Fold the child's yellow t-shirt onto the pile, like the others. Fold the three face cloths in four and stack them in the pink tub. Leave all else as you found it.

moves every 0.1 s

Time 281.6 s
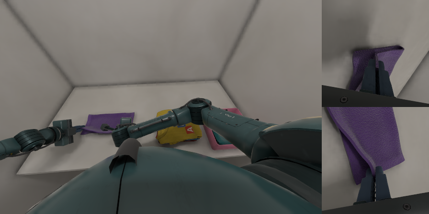C551 R454633324480575563502436577004e536581311 L392633321513575565490436576003e366547229 E486550

R501508498 L500507498
R500507497 L500507498
R500504498
L500501499
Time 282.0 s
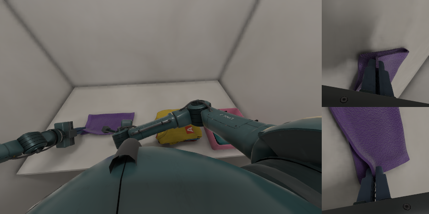C551 R454636323480575563502436577004e536582310 L392636321513575565490436576003e366549229 E486550

hold
hold
R500499502500500500507 L500499502500500500510
R500498503500500500515 L500497503500500500516
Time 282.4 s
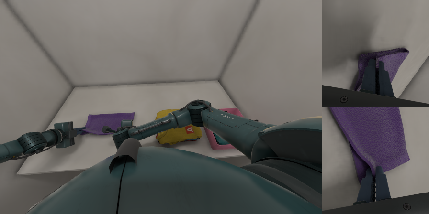C551 R454636324480575563502436577006e536582310 L392636321513575564490436576006e366549229 E486550

R500497504 L499497504
R500497504500500500509 L499497503500500500510
R500497503 L499497504
R500498502 L500497503
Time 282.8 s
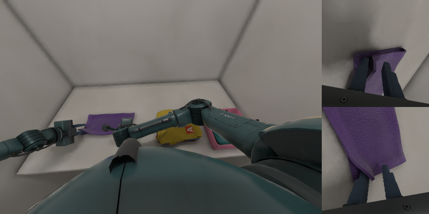C551 R454635325480575563502436577024e536582311 L392634322513575565490436576025e366548230 E486550

R500499502
R500500500
R501499496 L500500496
R501499491 L500499491
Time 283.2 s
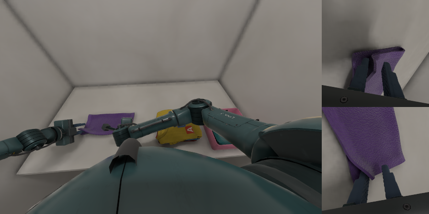C551 R454634325480575563502436577024e536582311 L392634322513575564490436576025e366548229 E486550

R501499488e497500500 L501498488
R501498486 L502498487
R501497485 L501498485
R501497484 L501498484
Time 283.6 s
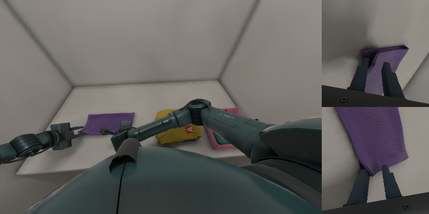C551 R455633319480575563502436577024e536582311 L393633316513575564490436576025e366547223 E486550

R501495483 L502495483
R501492484 L502491484500500500503
R503485488498499499500 L502486489
R504478493496498499504 L502482494
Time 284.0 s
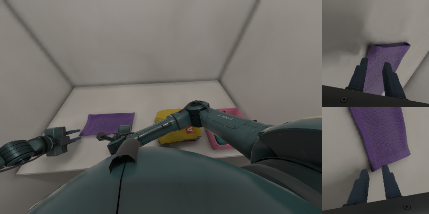C551 R455629313480576562501437578024e535582310 L394629310513575565490436576028e366545217 E486550

R506475496495498499500 L502480496499499500500
R508475496494498500500 L501480497499499500505
R509475498494498500500 L501480497
R510474499494497499504e509487510 L501480497499499500500
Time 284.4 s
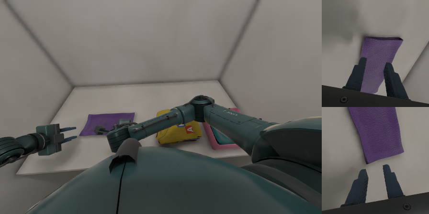C551 R459619311479581555498444583028e538579313 L394621308512576564489437577033e366542211 E486550

R512474499494498499500 L502480497
R514473499492499499503 L502480497499499500505
R517474499491500499500 L501479497
R518473500492499499503 L501480497500499500503
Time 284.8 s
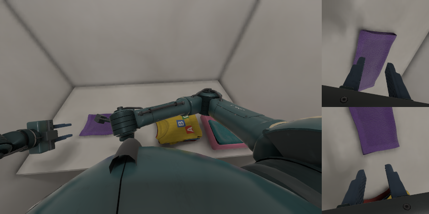C551 R465607311479587545495453588035e543574317 L395612307511577563488438578038e367540207 E486550

R521473500492499499500e518479512 L502480497500499500500
R521474500492500499500e519470515 L502482497499499500500
R514483501e514477511 L501488499
R505494500498500500500 L500496500
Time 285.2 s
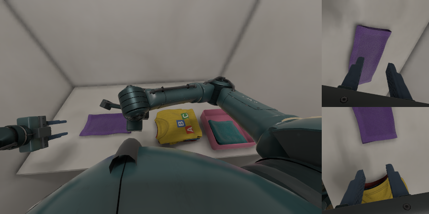C551 R472598311479591536494462592038e550565322 L395605306510577563487438578041e367539204 E486550

L500500500
hold
hold
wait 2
L502499501500500499500
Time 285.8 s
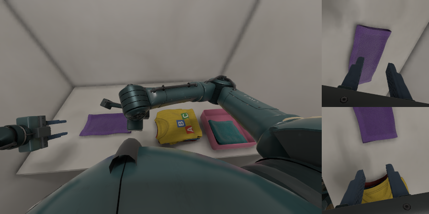C551 R473597311479591536494463593038e550565322 L395604306510577563487439578041e367539203 E486550

L507498503501501497500
L512497505502502495500
L515495507502503493500
L519493509503504491500
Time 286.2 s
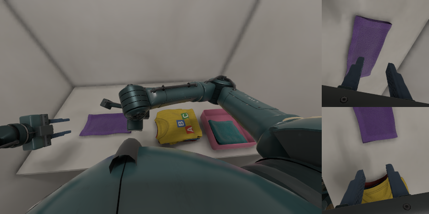C551 R473597311479591536494463593038e550565322 L400603308517575564485438577041e367540205 E486550

L523490511504504490500
L528488513505504488500
L530484515506504486500
L530481516507504485500
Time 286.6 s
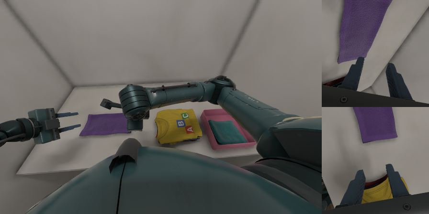C551 R473597311479591536494463593038e550565322 L411598313533566568478436573041e366540209 E486550

L530477518509503483500
L528474520509501482500
L526471522509499481500
L524468524510497480500e498500519
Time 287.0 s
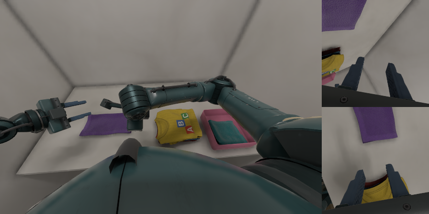C551 R473597311479591536494463593038e550565322 L423587322549546574463434565041e365541216 E486550

L519468525510495480500
L513468527509493481500
L507472527507490481500e501506520
L501474529506487481500e502505522
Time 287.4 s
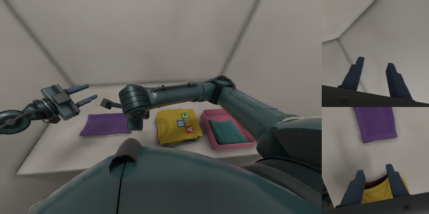C551 R473597311479591536494463593038e550565322 L429574334550520584438441551041e365543224 E486550

L494481529503484482500e502507520
L490488528500482483500e503507521
L487497526497481485500e503507520
L485505524494480487500e504507521
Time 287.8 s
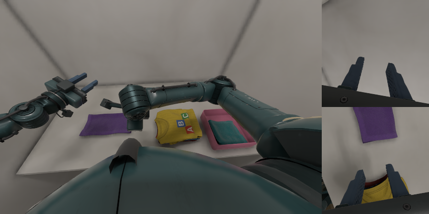C551 R473597311479591536494463593038e550565322 L425568346531509595415458532041e367545234 E486550

L483515520490479489500e505507521
L484523515487480490500e506509520
L488531509483481492500e507511520
L491538503480483494500e508508521
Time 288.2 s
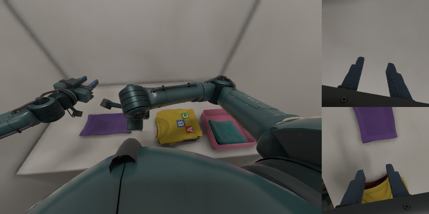C551 R473597311479591536494463593038e550565322 L419577352504525597404475511041e369549242 E486550

L494541497478485495500e508508519
L495541492476486496500e508507518
L493538489475487496500e508507516
L492532488476488496500e507507513
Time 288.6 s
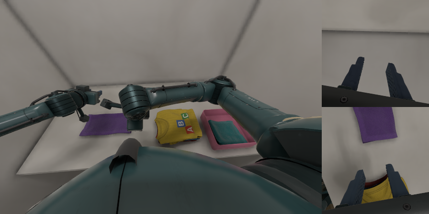C551 R473597311479591536494463593038e550565322 L416594350488556582402483497041e372552250 E486550

L494528486477490495500e506506511
L498525484477492495500e506505511
L502522482478494494500e506505510
L507519480479496494500e506506509
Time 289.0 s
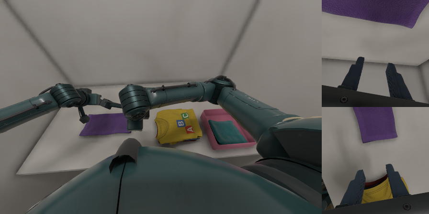C551 R473597311479591536494463593038e550565322 L415605343485581557401488490041e375555254 E486550

R500500500 L509516479480498494500e506506508
L510511481482499494500e505505507
L510508482484500494500e504505505
L511507483486501495500
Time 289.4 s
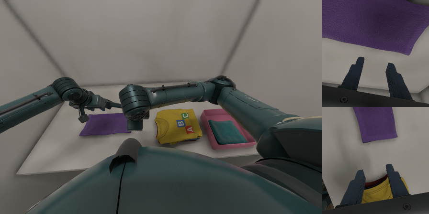C551 R473597311479591536494463593038e550565322 L419610334492594533401494491041e377557257 E486550

L510505485488501496500
L508503488491501496500
L506501492493501497500
L504501494495501498500
